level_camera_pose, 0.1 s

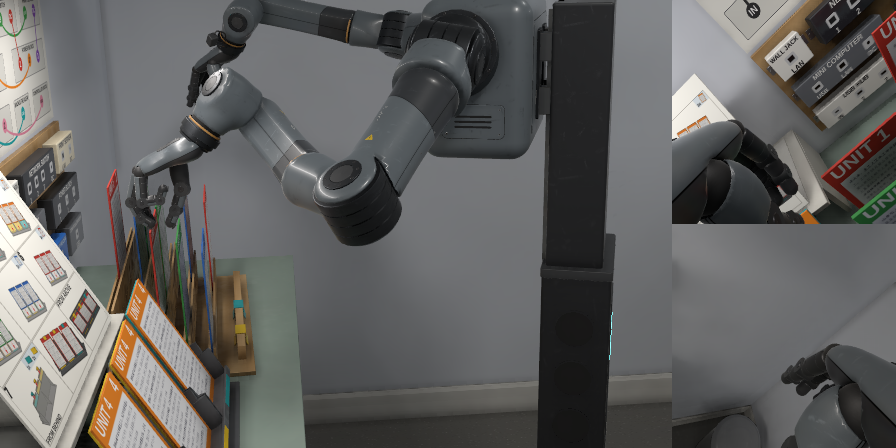R -295 332 2141, 0 100 0, -75 0 66, 96, tips 17 -13 122, 29 106 123, 6 107 125, -18 107 121. L -289 399 1425, -7 99 -8, 99 8 9, 14, tips 16 -31 124, 25 -62 125, 6 -62 124, -13 -40 66. Base. Camera 689, -1 28 96, 100 4 0
R426583785500600500425500566096t500500500i500500500m500500500r500500500 L428600606493599492599508509014t500500500i500500500m500500500r500500500 B500500500

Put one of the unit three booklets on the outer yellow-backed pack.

L430599619486599491599515508014
